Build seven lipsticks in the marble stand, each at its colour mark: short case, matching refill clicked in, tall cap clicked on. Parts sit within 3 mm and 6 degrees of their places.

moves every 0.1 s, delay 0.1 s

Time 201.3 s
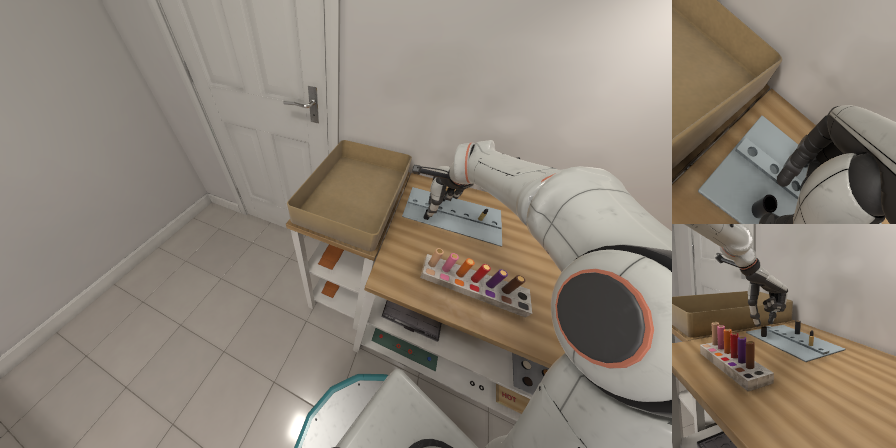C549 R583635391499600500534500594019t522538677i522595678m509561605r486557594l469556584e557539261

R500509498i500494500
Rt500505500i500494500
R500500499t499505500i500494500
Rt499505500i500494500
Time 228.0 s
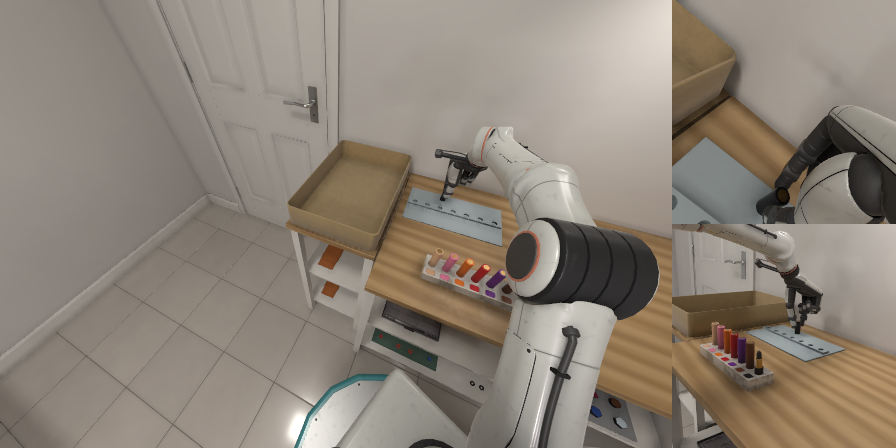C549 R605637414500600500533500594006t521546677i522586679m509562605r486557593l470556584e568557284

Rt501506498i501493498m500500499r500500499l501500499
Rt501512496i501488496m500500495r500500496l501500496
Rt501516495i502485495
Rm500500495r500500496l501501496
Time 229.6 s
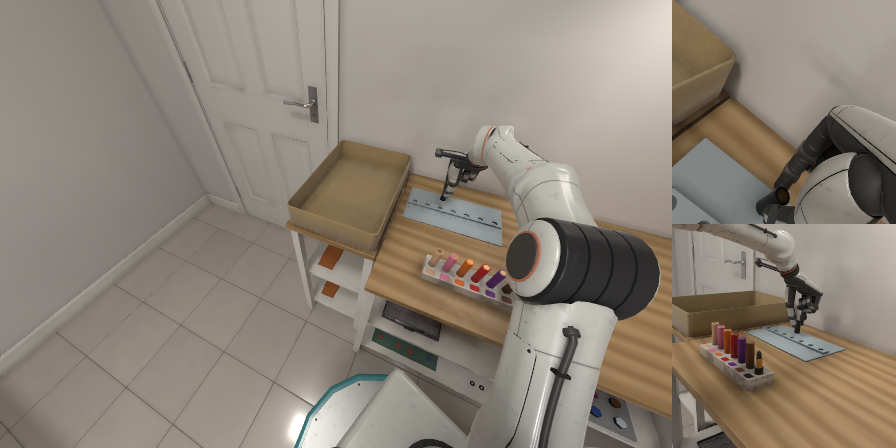C549 R605637414500600500533500594005t522548676i522584678m509564589r486560580l469559572e568557284

R502489485
R505491473
R508491461
R510489452
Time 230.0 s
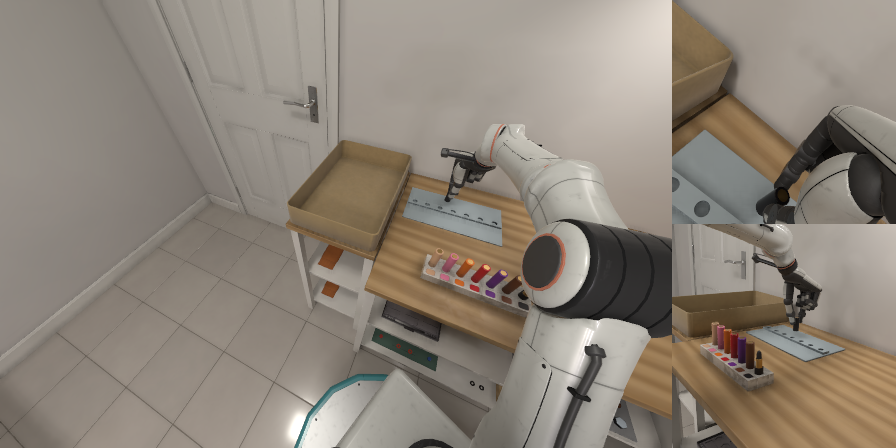C549 R606632406500600500533500594005t522548676i522584678m509564589r485561580l469559572e568552278

R510488448
R509489448
R509489449499500500500
R510489449
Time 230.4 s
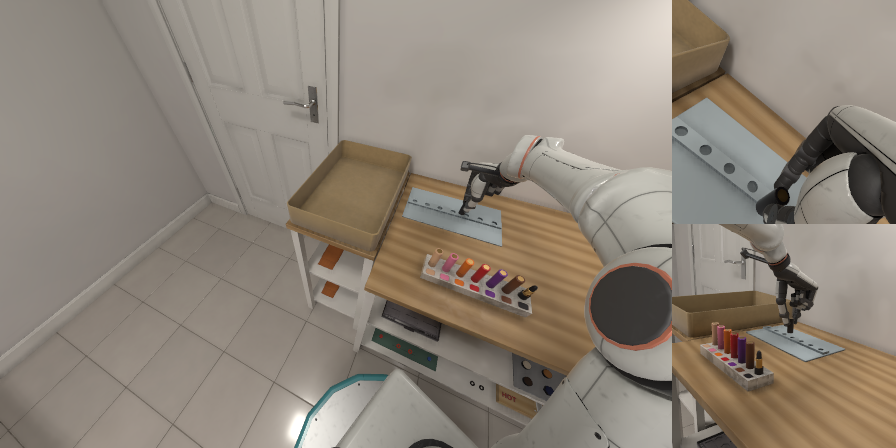C549 R611628385500600502534498594005t522548676i522584678m509564589r485561580l469559572e565540261

R510489448
R510489449
R510488448499500500500
R510488448
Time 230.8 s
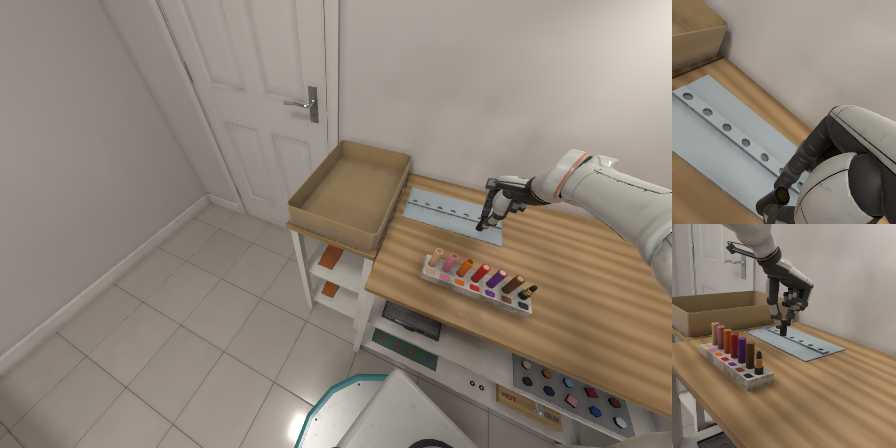C549 R615624363501600502534498594005t522548676i522584678m509564589r485561580l469559572e560533244

R510489449
R511489448
R511489449499500501500
R511489448
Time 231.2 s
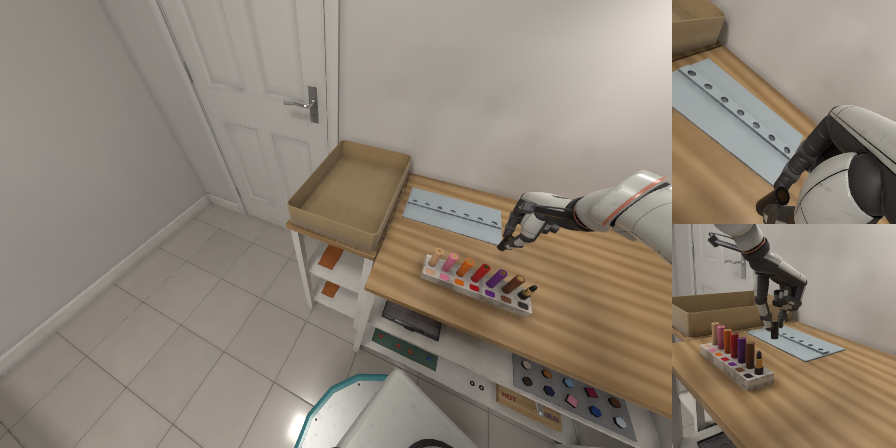C549 R619619341501600503534497594005t522548676i522584678m509564589r485561580l469559572e553530229

R510489449
R509490453
R508492460
R506496471
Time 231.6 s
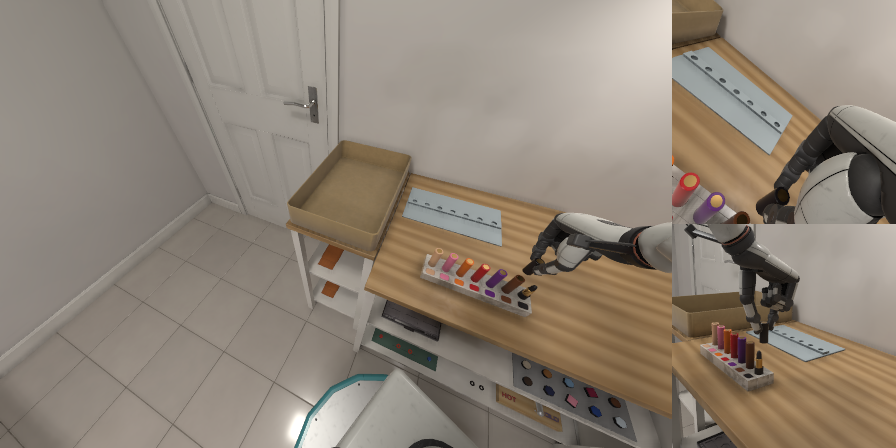C549 R623615321501600504534496594005t522548676i522584678m509564589r485561580l469559572e543530218

R504501481
R502504491
R501502497
hold
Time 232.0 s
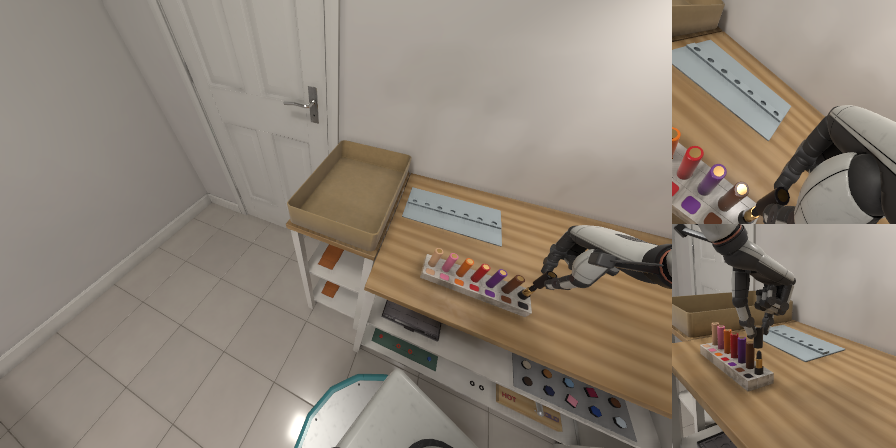C549 R624616314501600503534497594005t522548676i522584678m509564589r485561580l469559572e540530215

hold
hold
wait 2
R501500500
hold
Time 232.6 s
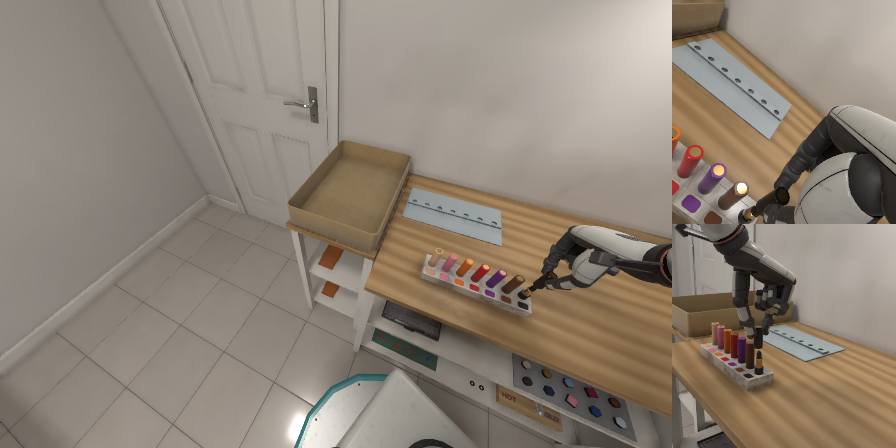C549 R624616314501600502534498594005t522548676i522584678m509564589r485561580l469559572e540530216

R500500500
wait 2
R500501499501500499500t502518495i503483495
R500502499502500499500t502521493i503481493
R499504499i503480493
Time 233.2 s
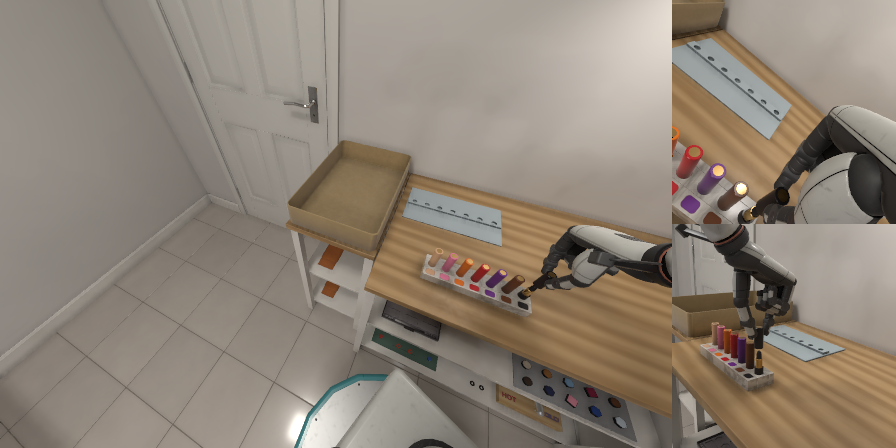C549 R624616314501600502534498594005t522548676i522584678m509564589r485561580l469559572e540530215

R500507499
R500510499
R500511499
R500512499
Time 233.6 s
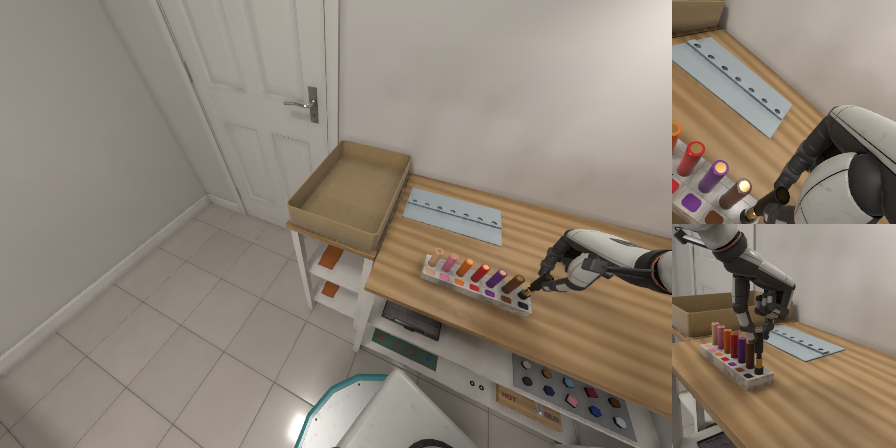C549 R624619314501600503534496594004t522548676i522584678m509564589r485561580l469559572e540530216

R500512499
R500511500
R500510500
R499509499
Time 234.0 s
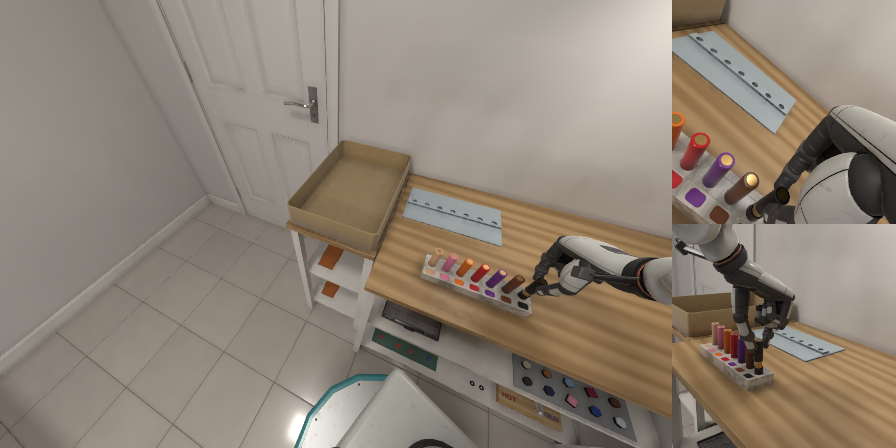C549 R625624314501600503534496594004t522548676i522584678m509564589r485561580l469559572e541530217

R500507499
R500505499
R500504500
R500504499
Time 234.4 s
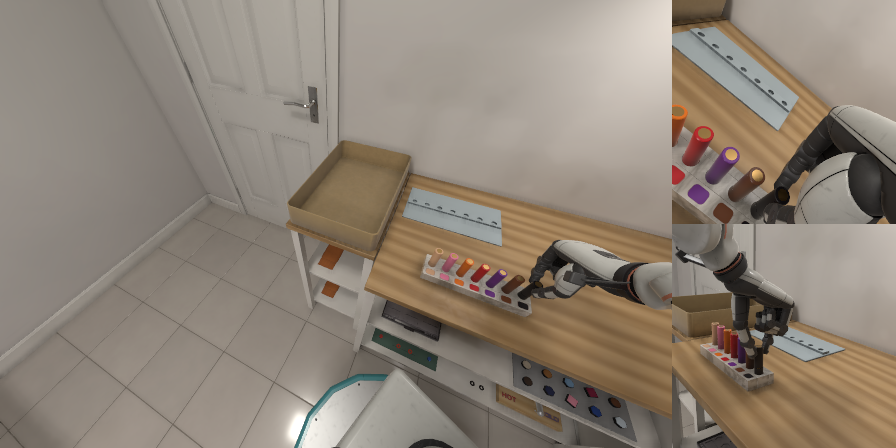C549 R624628314501600503534496594004t522548676i522584678m509564589r485561580l469559572e542530217

R499505499
hold
hold
hold
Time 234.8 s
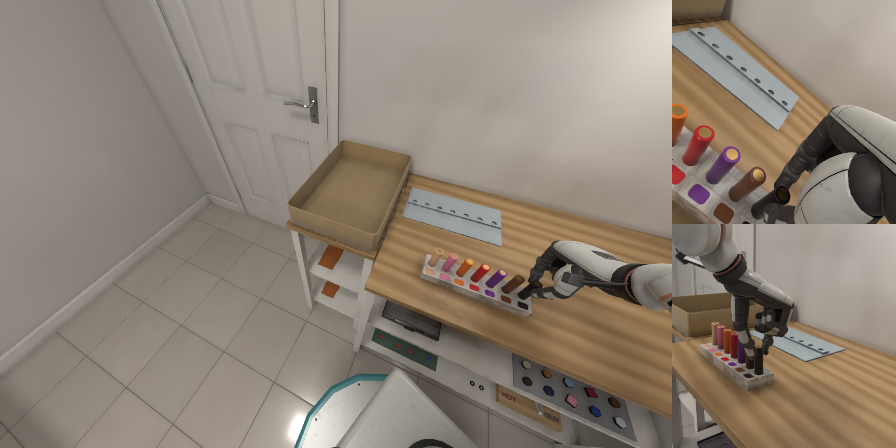C549 R624628314502600504534496594004t522549676i522584678m509564589r485561580l469559572e542530218

hold
R500501499t501510497i502489497
R500499499t500501500i500499500
Rt500499500i500501500
Rt500499500i500502500
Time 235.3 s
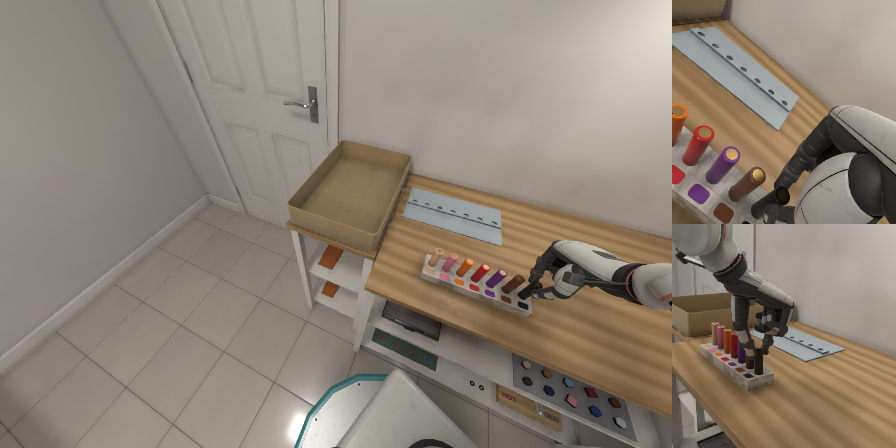C549 R624628314502600504534496594006t521547677i522585679m509564589r485561580l469559572e542530217

Rt500498500
Rt500498500i499502500
Rt500491500i499509500m500499506r500497504l501498504
R500498500t500498500i499502500m500499507r501496505l500499504
R500494499t500495500i500505500m500496507r500498509l500499504
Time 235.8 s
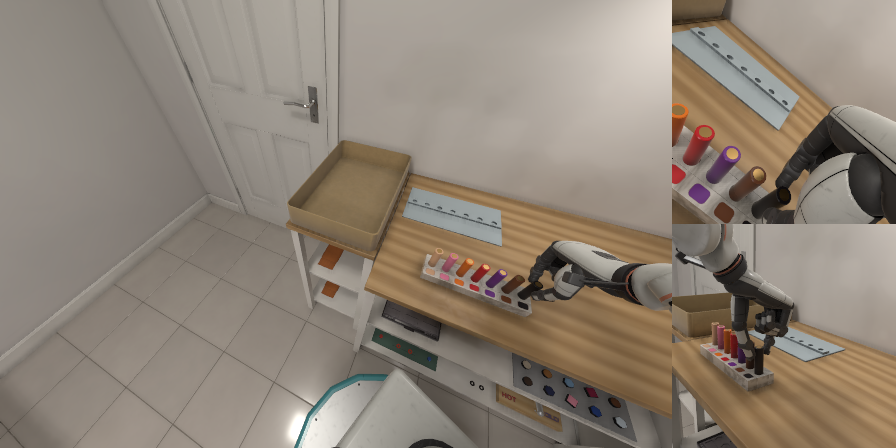C549 R624628314501600503534496594015t521541677i522592678m509563592r486559582l469558574e542530217

R500487499t500492500i500507499m500499508r500499507l501498507
R500476499t500486500i500514499m499500507r500499505l501499505
R500465499t500483500i499517500r500499504l500500504
R497461498t500487500i499513500m500500503r500500503l500500502
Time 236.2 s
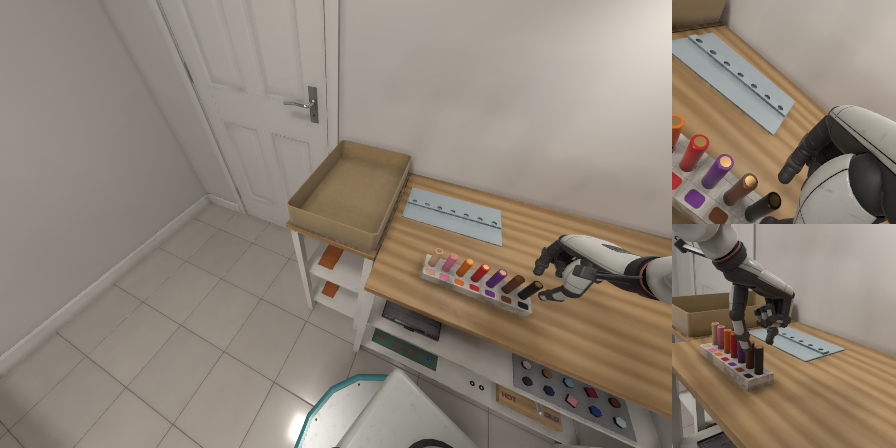C549 R624623314502600504534496594025t521533677i522599678m509561601r486557590l469556581e540530216

R494463497i500507500m500500503r500500503l501499503
R490466495
R488472494r500500501
R489480494
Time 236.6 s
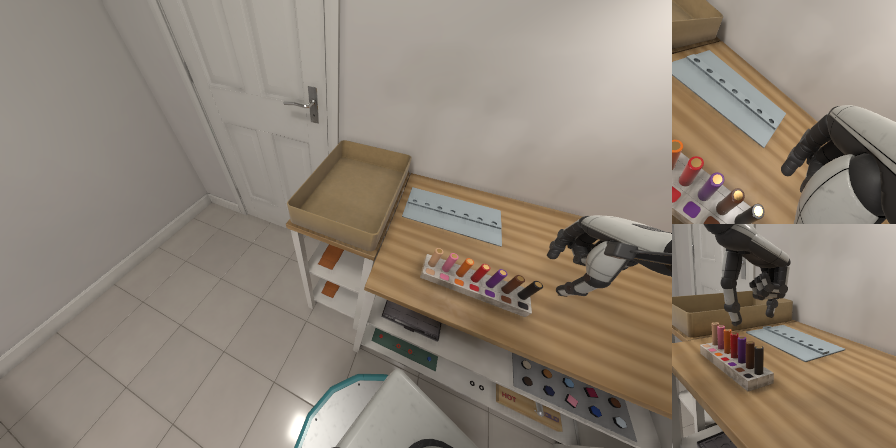C549 R621605312502600504534496594045t521521677i521612678m509561605r486557593l470556584e535531212

R492487496
R495494498
hold
hold
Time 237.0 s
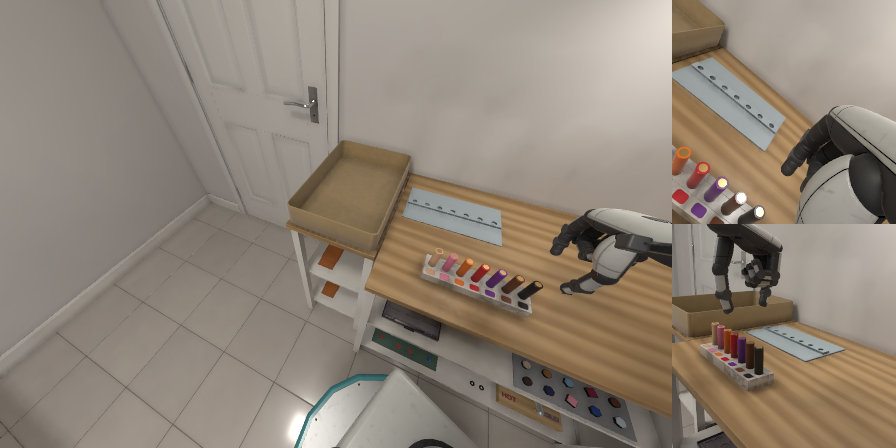C549 R618600311502600504534496594045t521520677i521612678m509561605r486557594l470556584e532532209

hold
hold
hold
hold
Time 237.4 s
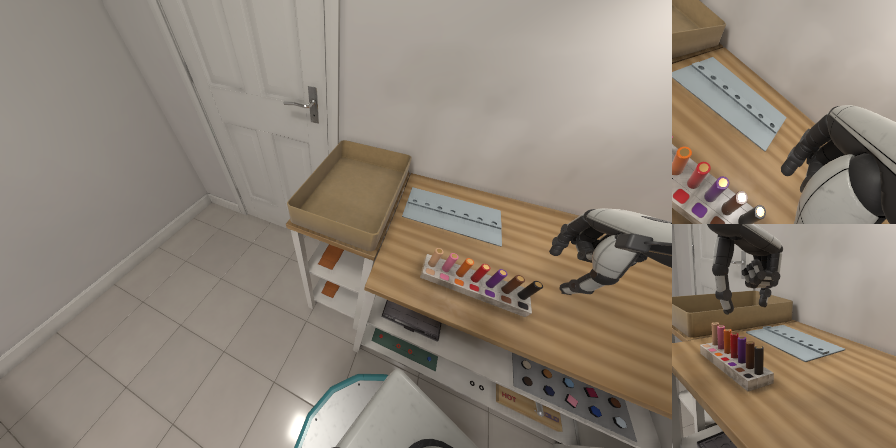C549 R618601311502600503534496594045t521520677i521612678m509561605r486557594l470556584e532532209

hold
hold
hold
R500499499
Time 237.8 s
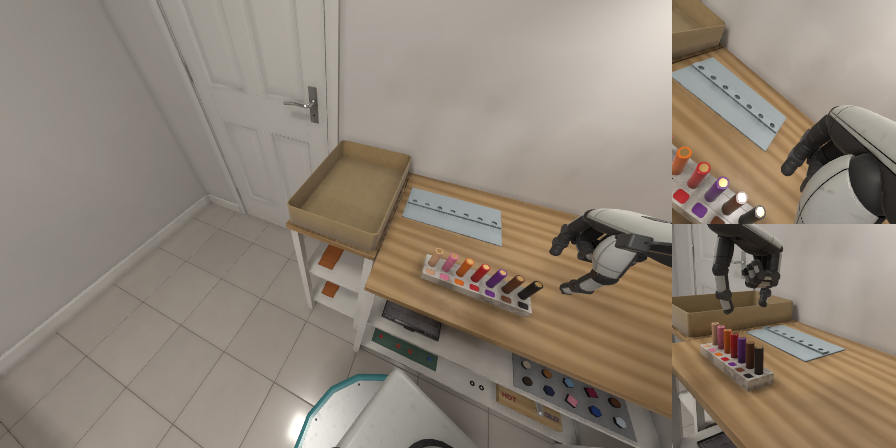C549 R618601311501600503534496594045t521520677i521612678m509561605r486557594l470556584e532532209

done
